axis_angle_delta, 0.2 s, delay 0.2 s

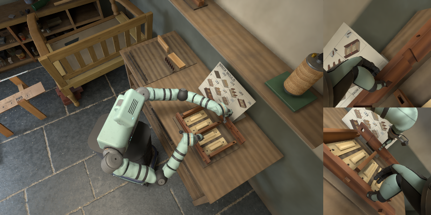R 529 96 143, 0 0 -100, 72 69 0, 34, tips 12 16 104, 18 63 105, 3 62 105. L 703 353 121, 1 0 -100, -72 -69 -1, 15, tips 13 -24 104, 18 -51 105, 4 -51 105. Base. Camera 435 -404 1388, -15 47 -87, 96 29 0

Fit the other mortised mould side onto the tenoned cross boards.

right position: 0.0 0.0 0.0; gripper: 3.4; thumb: 0.0 0.1 0.0; index: 0.1 0.0 0.0; middle: 0.0 0.0 0.0
left position: -0.5 -0.5 -3.0; rotation: -0.20 -0.63 0.75 0.6; gripper: 0.0; thumb: 0.2 -1.9 -0.7; index: -0.1 1.2 -0.5; middle: 0.0 0.7 -0.3
base: 0.0 0.0 0.0
